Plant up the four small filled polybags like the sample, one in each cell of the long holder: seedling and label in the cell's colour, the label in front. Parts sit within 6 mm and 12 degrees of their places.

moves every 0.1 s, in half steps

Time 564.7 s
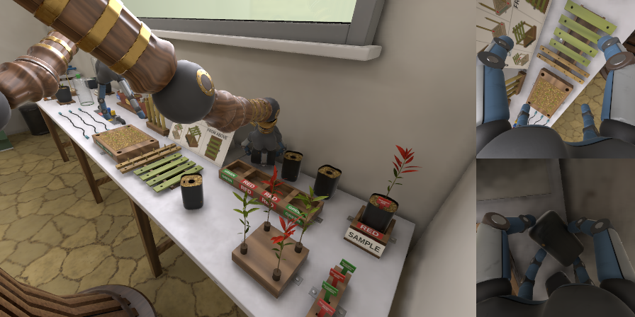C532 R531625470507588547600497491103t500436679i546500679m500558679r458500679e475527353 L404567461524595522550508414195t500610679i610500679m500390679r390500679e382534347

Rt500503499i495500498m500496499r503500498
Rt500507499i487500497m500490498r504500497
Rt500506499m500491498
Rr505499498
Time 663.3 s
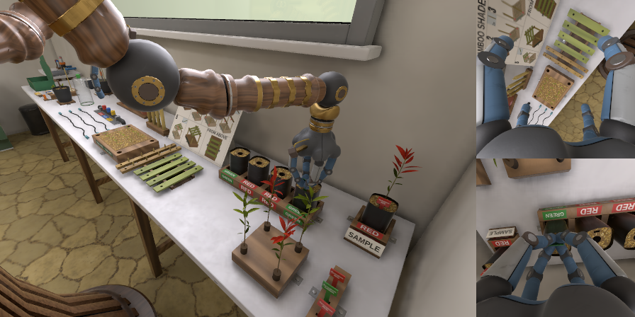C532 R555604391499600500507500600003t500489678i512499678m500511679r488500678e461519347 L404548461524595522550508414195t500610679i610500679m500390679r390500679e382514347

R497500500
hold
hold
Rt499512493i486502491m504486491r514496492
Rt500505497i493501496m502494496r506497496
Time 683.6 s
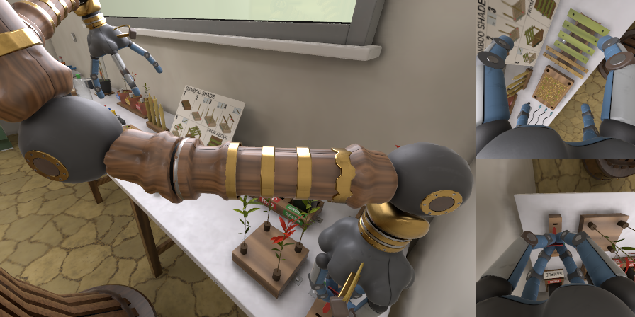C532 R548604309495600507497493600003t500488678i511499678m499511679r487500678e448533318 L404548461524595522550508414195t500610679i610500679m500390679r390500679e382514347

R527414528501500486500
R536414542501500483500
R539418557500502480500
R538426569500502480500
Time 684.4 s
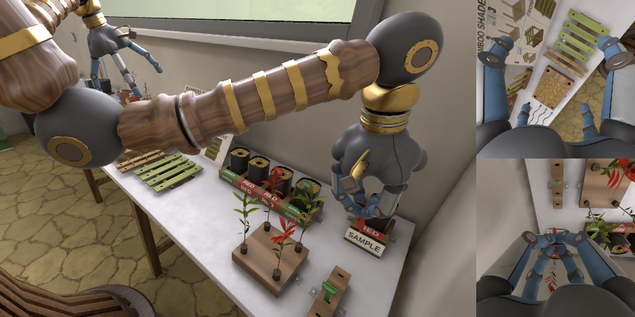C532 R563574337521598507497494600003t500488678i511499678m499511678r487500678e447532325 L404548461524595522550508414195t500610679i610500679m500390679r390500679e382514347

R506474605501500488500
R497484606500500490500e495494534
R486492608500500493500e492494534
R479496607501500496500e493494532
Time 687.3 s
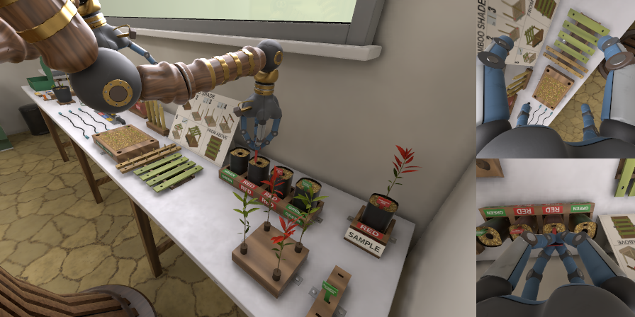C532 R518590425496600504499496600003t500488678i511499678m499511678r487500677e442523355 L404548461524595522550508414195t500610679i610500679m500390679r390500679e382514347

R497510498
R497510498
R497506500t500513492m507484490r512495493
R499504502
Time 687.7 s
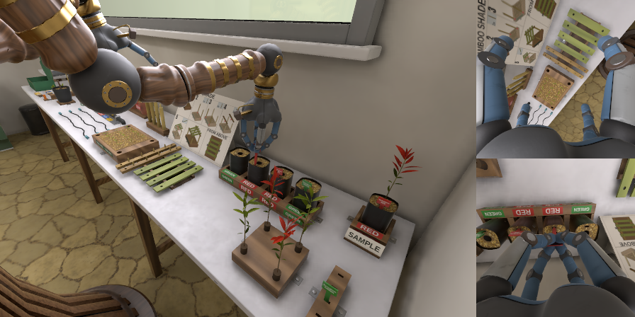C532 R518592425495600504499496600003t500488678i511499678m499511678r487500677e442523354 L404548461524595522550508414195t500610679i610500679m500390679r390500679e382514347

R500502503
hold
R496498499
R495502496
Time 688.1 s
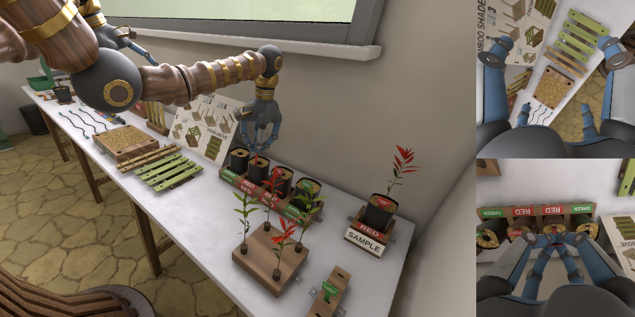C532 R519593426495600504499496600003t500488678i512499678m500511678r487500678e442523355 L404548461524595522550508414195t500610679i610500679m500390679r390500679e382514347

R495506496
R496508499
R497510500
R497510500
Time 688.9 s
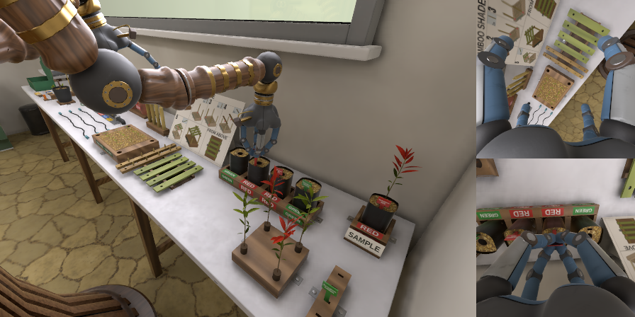C532 R518598425495600504499496600003t500488678i512499678m500511678r487500678e442523354 L404548461524595522550508414195t500610679i610500679m500390679r390500679e382514347

R497508500
R498508499
R498508499500502500500
R497510498
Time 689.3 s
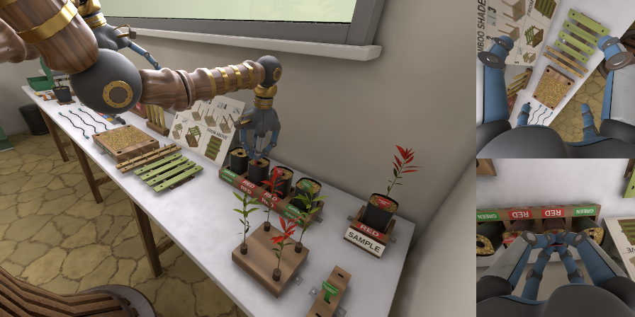C532 R518600425495600504500496600003t500488678i511499678m500511678r487500678e442523354 L404548461524595522550508414195t500610679i610500679m500390679r390500679e382514347

R497510498
R497508498
R498508499
R498510499
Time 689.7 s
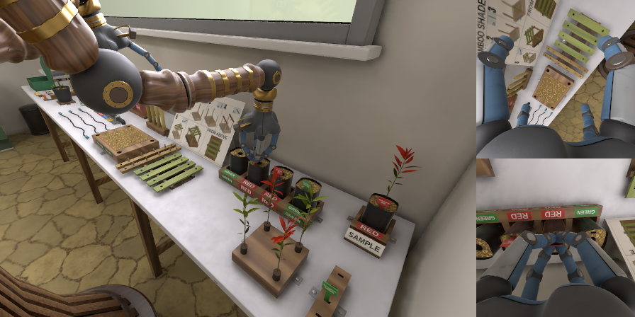C532 R518603425495600504500496600003t500488678i511499678m500511678r487500678e443523354 L404548461524595522550508414195t500610679i610500679m500390679r390500679e382514347

R497510500i484505490m508485491r511493494
R497506500
hold
hold
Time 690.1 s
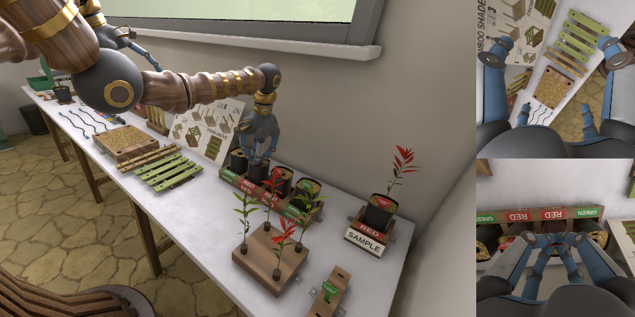C532 R518604425495600504500496600003t500488678i512499678m500511678r487500678e443523354 L404548461524595522550508414195t500610679i610500679m500390679r390500679e382514347

Rt500512493i486504492m504487492r510496494
Rt500505497i494502497m503494497r504498498
Rt500499500i501500500m500501500r499500500
Rt500499500i501500500
Rt500498500i502500500m501502500r498499500
Rt500498499i502501499m501502499r498499499
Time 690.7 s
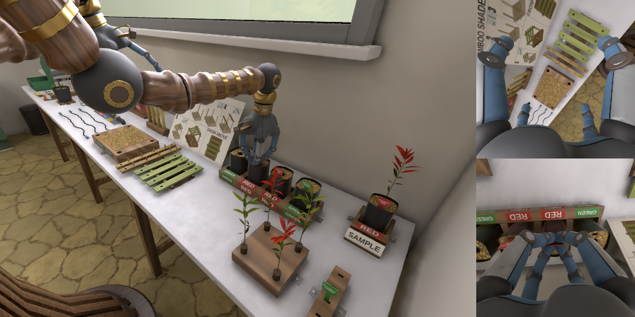C532 R518604425495600504500496600007t500486678i514498679m499513679r485500678e443523354 L404548461524595522550508414195t500610679i610500679m500390679r390500679e382514347

Rt500496499i505501499m501505499r496499499
Rt500491500i510501500m501511500r491500500
Rt500493501i508501501m501509501r492500501
Rm500506501r496500501
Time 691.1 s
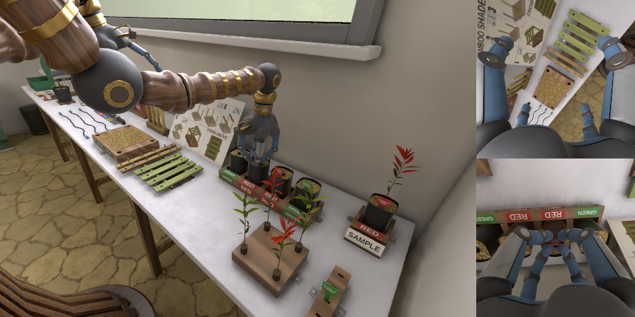C532 R518604425495600504500496600024t500478678i521499678m500521678r478500678e443523354 L404548461524595522550508414195t500610679i610500679m500390679r390500679e382514347

Rr499500501
hold
hold
R497480498t500495500i505500500m500505500r495500500
R500460497t500493500i507500500m500507500r493500500
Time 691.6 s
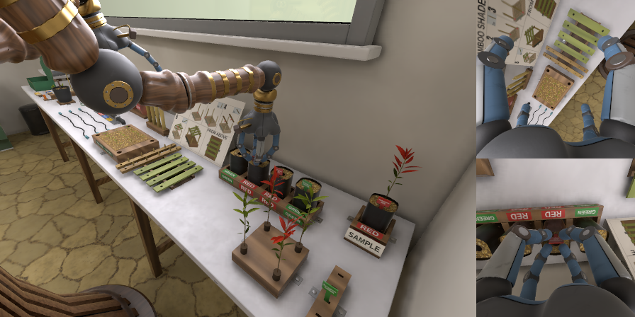C532 R519602425495600504500496600031t500475679i525500679m500525679r475500679e443523354 L404548461524595522550508414195t500610679i610500679m500390679r390500679e382514347

R507442490500500497500
R520432480499500494500
R538432463498500493500
R553440450497500490500
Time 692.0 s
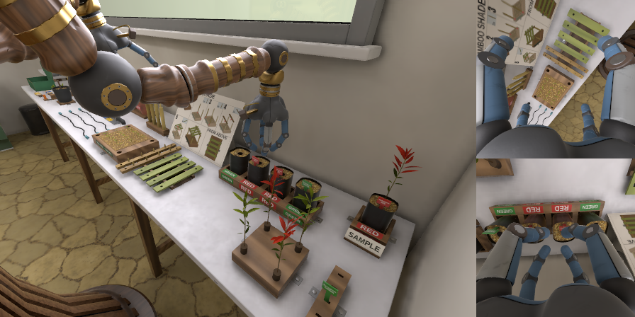C532 R525588419500600503500497600040t500470679i529500679m500530679r470500679e443524352 L404548461524595522550508414195t500610679i610500679m500390679r390500679e382514347

R564448443497500488500
R566454437495500486500
R565458434497500485500e514500491
R562464432498500486500e513500490
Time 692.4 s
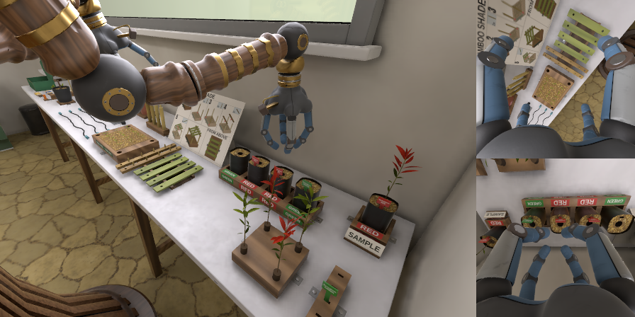C532 R540578405510599502500498600040t500470679i530500679m500530679r470500679e446525349 L404548461524595522550508414195t500610679i610500679m500390679r390500679e382514347

R562468429497500488500
R561472426497498488500
R560476425496498489500
R557480422497500490500
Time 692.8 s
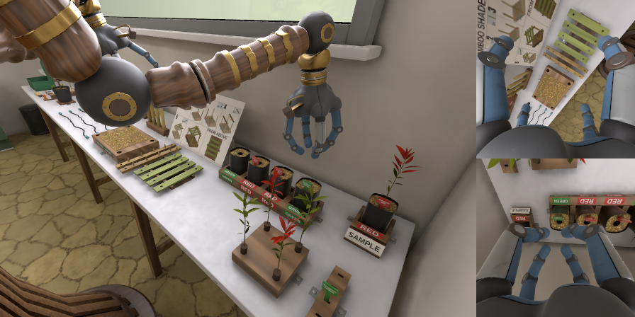C532 R555573389518598500498501600040t500470679i530500679m500530679r470500679e449525345 L404548461524595522550508414195t500610679i610500679m500390679r390500679e382514347

R555482418
R553486414498500496500
R547492412
R542498409500498500500
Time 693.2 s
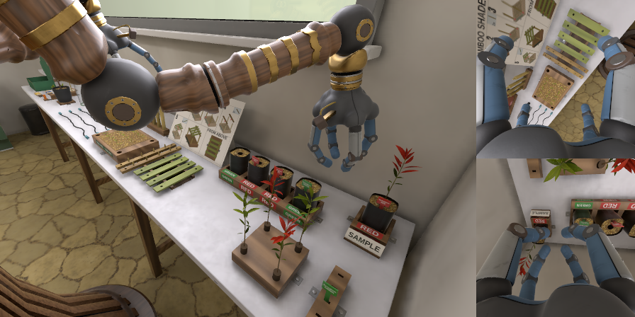C532 R567571370520598499498501600040t500470679i530500679m500530679r470500679e454525340 L404548461524595522550508414195t500610679i610500679m500390679r390500679e382514347

R536502407500498503500
R527508405502500504500
R515518404502500507500
R505526404503500510500e520498480
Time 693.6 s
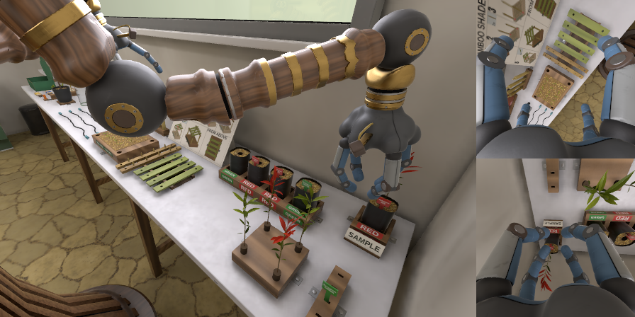C532 R572575349515599501497499600040t500470679i530500679m500530679r470500679e459524334 L404548461524595522550508414195t500610679i610500679m500390679r390500679e382514347

R492534408502500511500e513500480
R478542413503498512500e505504474
R465548418503498512500
R453554426502500514500
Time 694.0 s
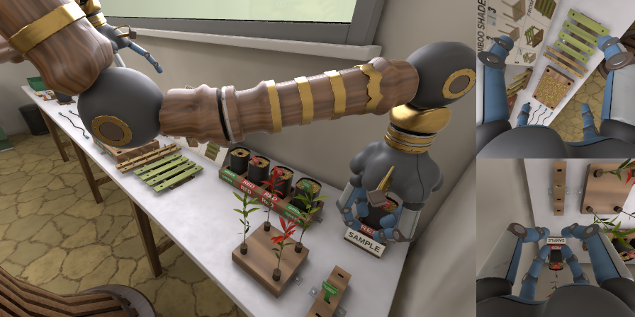C532 R567585330505600504496496600040t500470679i530500679m500530679r470500679e460526329 L404548461524595522550508414195t500610679i610500679m500390679r390500679e382514347

R444558438503500515500
R442560448503498515500
R441560458503498512500
R447558470503500510500
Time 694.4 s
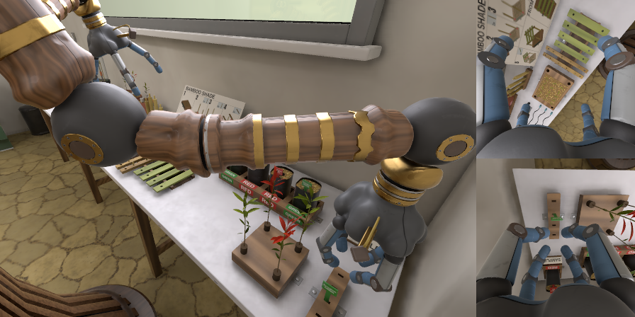C532 R555599320495600507496493600040t500470679i530500679m500530679r470500679e455529322 L404548461524595522550508414195t500610679i610500679m500390679r390500679e382514347

R463550482501500506500
R480536493500500503500
R491518498
hold
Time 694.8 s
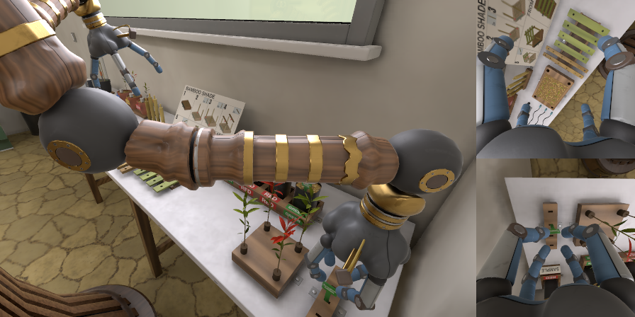C532 R551606318492599507496492600040t500470679i530500679m500530679r470500679e452531320 L404548461524595522550508414195t500610679i610500679m500390679r390500679e382514347

hold
hold
R496518499t500505500i495500500m500495500r505500500
R496540499
R498546499t500505500i495500500m500495500r505500500
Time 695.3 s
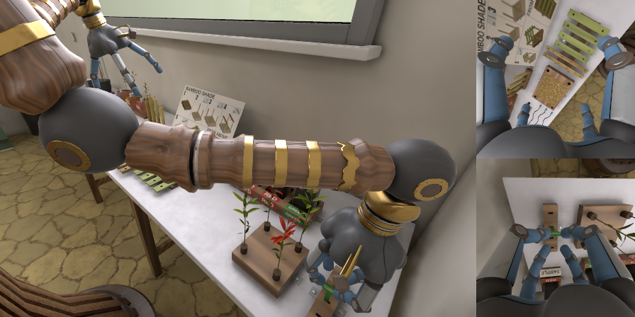C532 R551610318492599507496492600034t500474679i527500679m500527679r473500679e453531320 L404548461524595522550508414195t500610679i610500679m500390679r390500679e382514347

R500538500t500505500i495500500m500494500r505500500
R497528500t500505500i495500500m500495500r505500500
R494518501t500505500i495500500m500494500r505500500
R496506499t500505500i494500500m500494500r506500500
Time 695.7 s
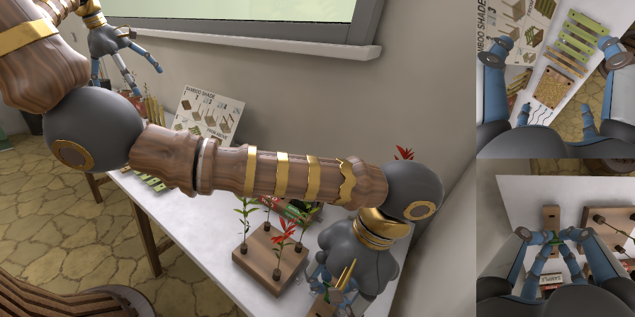C532 R551617318492599507496492600022t500480679i521500679m500521679r479500679e454530320 L404548461524595522550508414195t500610679i610500679m500390679r390500679e382514347

Rt500505500i494500500m500494500r506500500
Rt500505500i494500500m500494500r506500500
Rt500505500i494500499m500494499r506500499
Rt500505500i494500499m500493499r506500499
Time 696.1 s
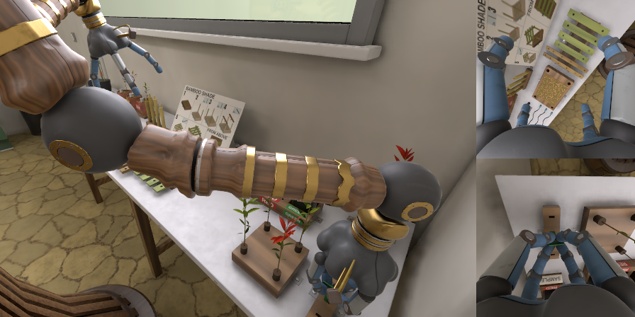C532 R551617318492599507496492600009t500486679i515500679m500515680r485500679e453530320 L404548461524595522550508414195t500610679i610500679m500390679r390500679e382514347

R497498500t500500499i496500499m500498499r501500499
Rt500504497i493501496m501493496r507500496
Rt500509495i487501492m501486492r514500492
Rt500513493i483501489m501482489r518499489
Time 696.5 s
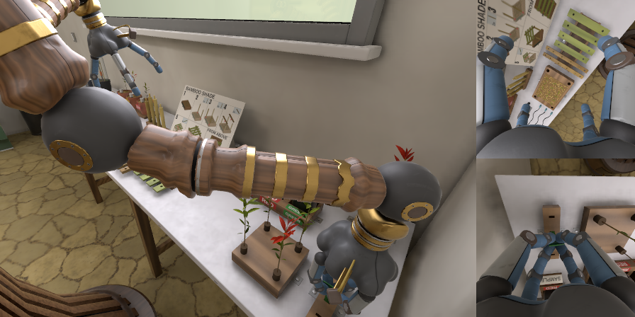C532 R551617318492599507496492600005t500487678i512499679m499512679r487500678e453530320 L404548461524595522550508414195t500610679i610500679m500390679r390500679e382514347

Rt500511493
hold
Rt500510494
Rr515498491
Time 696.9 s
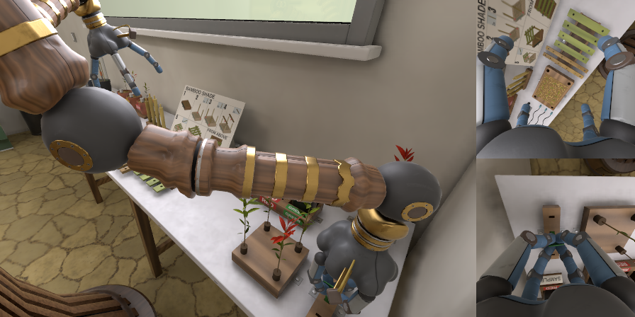C532 R551617318492599507496492600004t500488678i511499678m499511678r488501678e453530320 L404548461524595522550508414195t500610679i610500679m500390679r390500679e382514347

hold
R497496500
R497484500
R496468502
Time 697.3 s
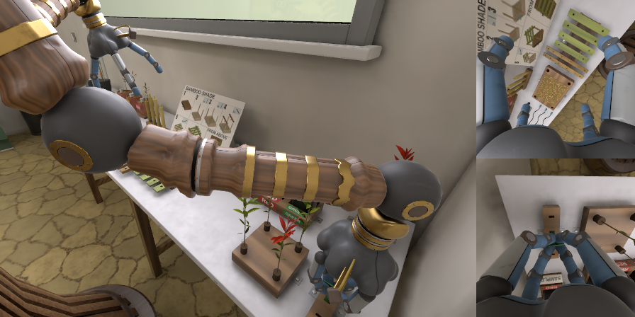C532 R551616318492599507496492600004t500488678i511499678m499511678r488500678e453530320 L404548461524595522550508414195t500610679i610500679m500390679r390500679e382514347

R496454502
R496444502
R504432505504500495500
R514422508508500489500
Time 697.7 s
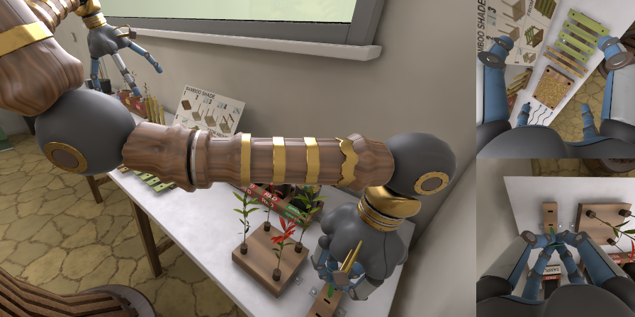C532 R552605319494600508496492600004t500488678i511499678m499511678r488500678e451531320 L404548461524595522550508414195t500610679i610500679m500390679r390500679e382514347

R523414515512500484500i485503491m502484490r515497491
R529410525515502481500e498500509
R531412536517502478500e496500512
R528418549518502476500
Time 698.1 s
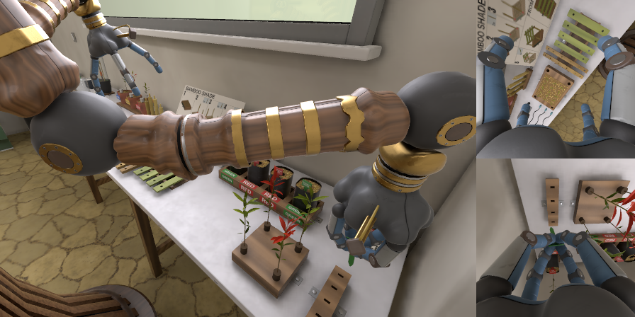C532 R558586324509598518495482598004t500488678i511499678m499511678r488500678e449532321 L404548461524595522550508414195t500610679i610500679m500390679r390500679e382514347

R524428564518502476500
R519436575518500476500
R509448587517500478500
R497462593516502479500m503484490r515496491
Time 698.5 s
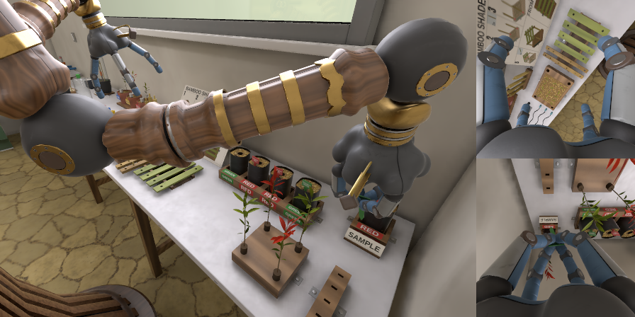C532 R563572341525592530492471595004t500488678i511499678m499511678r488500678e444533321 L404548461524595522550508414195t500610679i610500679m500390679r390500679e382514347

R486474598515502481500
R479484600514500485500
R471492601511500488500
R465498599510500490500
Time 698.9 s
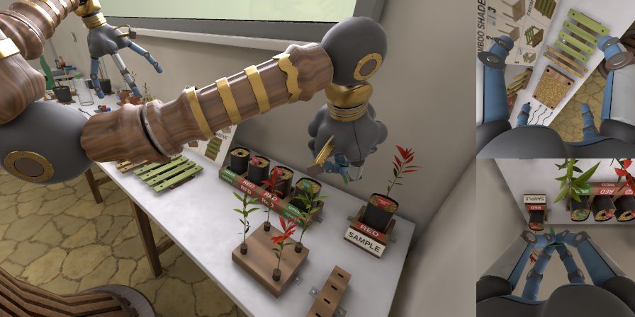C532 R560568363535586537489464593004t500488678i511499678m499511678r488500678e436536320 L404548461524595522550508414195t500610679i610500679m500390679r390500679e382514347

R460502595
R457504593504498498500
R453506592502498501500
R447510590499498504500r515495491
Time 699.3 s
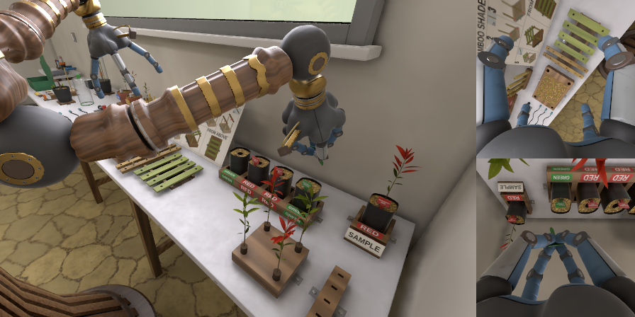C532 R551569384537584540488462592004t500488678i511499678m499511678r488500678e431536319 L404548461524595522550508414195t500610679i610500679m500390679r390500679e382514347

R445510589496498509500
R445510586493498512500
R442510586492496514500
R439510584491496518500
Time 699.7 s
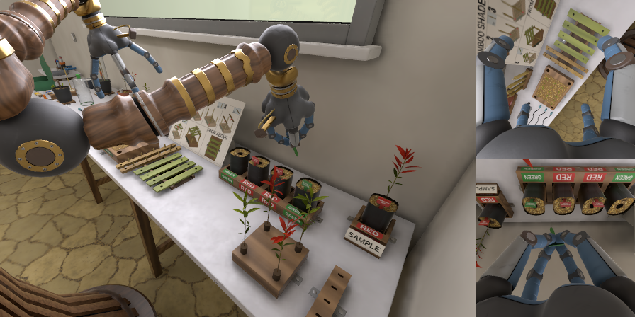C532 R539572403529589536489465593004t500488678i511499678m499511678r488500678e432535325 L404548461524595522550508414195t500610679i610500679m500390679r390500679e382514347

R435510582489498522500
R435510579486498522500e521480569
R433512578485496523500
R431512578483496525500
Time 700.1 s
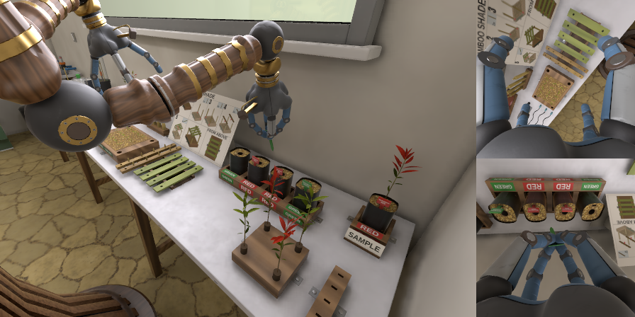C532 R525576420513595528493473596004t500488678i511499678m499511678r488500678e435532338 L404548461524594522550508414195t500610679i610500679m500390679r390500679e382514347

R429512574483496525500t500511493i485504490m504485490r515494491
R428514571483496525500
R428518565486498522500
R434520558488498519500
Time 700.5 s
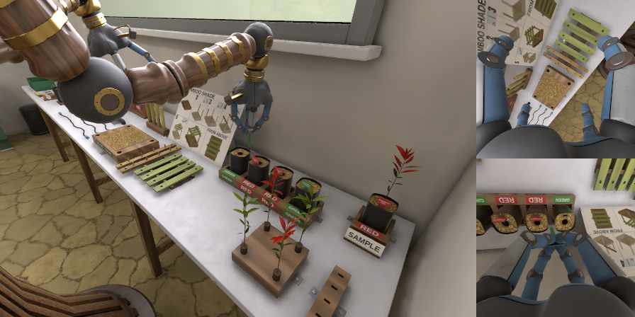C532 R509580436495599516494484599004t500488678i511499678m499511678r488500678e439526352 L404548461524595522550508414195t500610679i610500679m500390679r390500679e382514347

R449526541492498514500
R466530525494500508500
R481530508498500503500
R494522501
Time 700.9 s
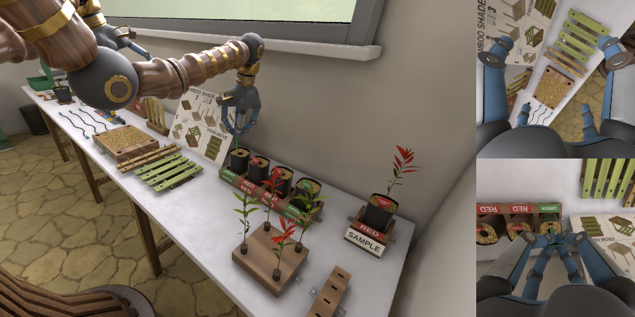C532 R501586442488599510495489599004t500488678i511499678m499511678r488500678e440523357 L404548462524595522550508414195t500610679i610500679m500390679r390500679e382514347

R500512497502500501500
R498502499
hold
Ri485505491m505485491r514493491
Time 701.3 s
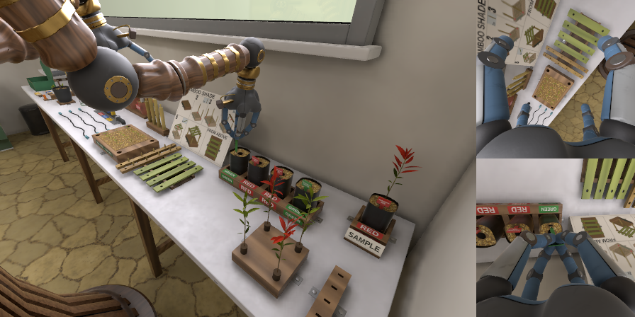C532 R501588442487599511495489599004t500488678i511499678m499511678r488500678e440523357 L404548461524595522550508414195t500610679i610500679m500390679r390500679e382514347

hold
R498502499501498498500
R498508499503498500500
R497510498
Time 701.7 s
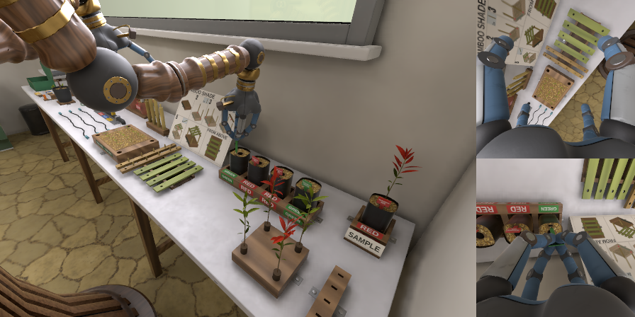C532 R501590442487598512494487599004t500488678i511499678m500511678r488500678e440523356 L404548461524595522550508414195t500610679i610500679m500390679r390500679e382514347

R497510498
R498510499
R498508499
R497506500
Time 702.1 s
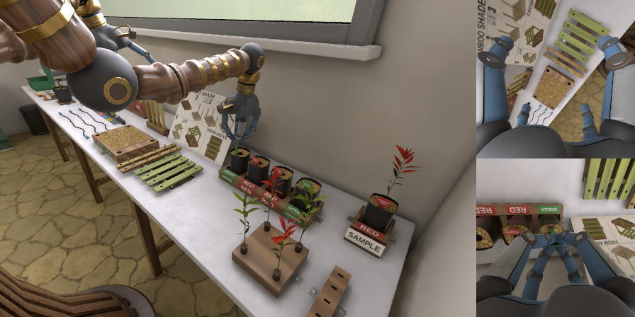C532 R501592442487598512494487599004t500488678i511499678m500511678r488500678e440523356 L404548461524595522550508414195t500610679i610500679m500390679r390500679e382514347

R497504500
R500502503
hold
R497498498
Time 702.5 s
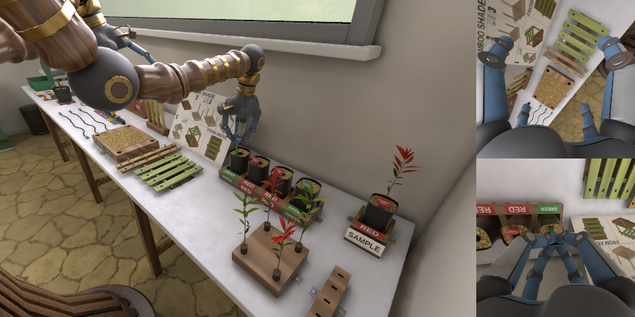C532 R501593442487598512494487599004t500488678i511499678m500511678r488500678e440523356 L404548461524595522550508414195t500610679i610500679m500390679r390500679e382514347

R495502496t499512493r514492492
R497508498
R497510498
R497510498
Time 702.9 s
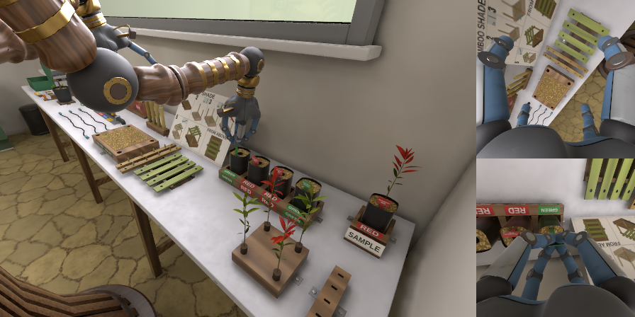C532 R501595442487598512494487599004t500488678i511499678m499511678r488500678e440523356 L404548461524595522550508414195t500610679i610500679m500390679r390500679e382514347

R497508498
R496508499
R496508499
R497510498
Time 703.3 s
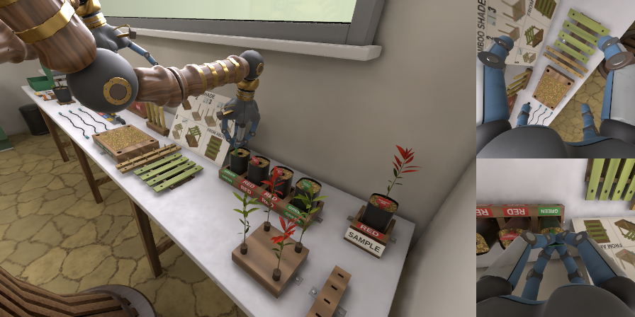C532 R501597442487598512494487599004t500488678i511499678m499511678r488500678e440523356 L404548461524595522550508414195t500610679i610500679m500390679r390500679e382514347

R497510498
R497510498500502500500
R494508498
R494508498
